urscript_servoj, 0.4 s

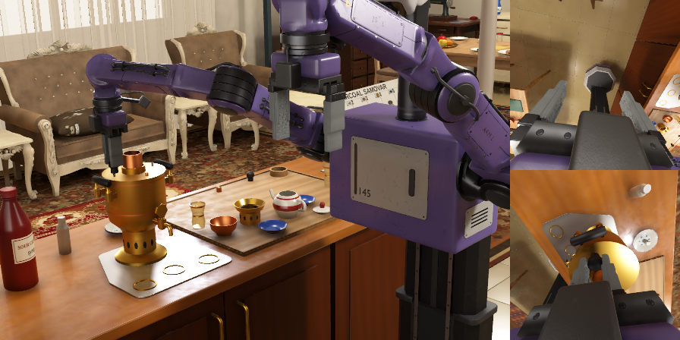R joints 121 -2 -83 79 94 -111 -29, 427 -584 1200, 0 0 -100, -17 -99 0, 24. L joints 139 -3 20 23 58 -159 81, 560 170 1409, 0 0 -100, 0 -100 0, 94. Torso joints 824. Base. Camera 1333 890 1684, -65 -70 -29, -73 69 -3
servoj([2.1192, -0.0266, -1.4482, 1.3736, 1.6403, -1.9380, -0.5147]) # right
rq_move(189) # right
servoj([2.4313, -0.0513, 0.3479, 0.4015, 1.0088, -2.7796, 1.4223]) # left
rq_move(0) # left
set_torso([0.824])
set_base([0.000, 0.000, 0.0000])

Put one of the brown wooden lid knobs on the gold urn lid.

servoj([2.1315, -0.0245, -1.4486, 1.3645, 1.6350, -1.9488, -0.5037]) # right
rq_move(255) # right
servoj([2.4325, -0.0510, 0.3477, 0.4031, 1.0076, -2.7778, 1.4207]) # left
set_base([0.000, 0.000, 0.0001])
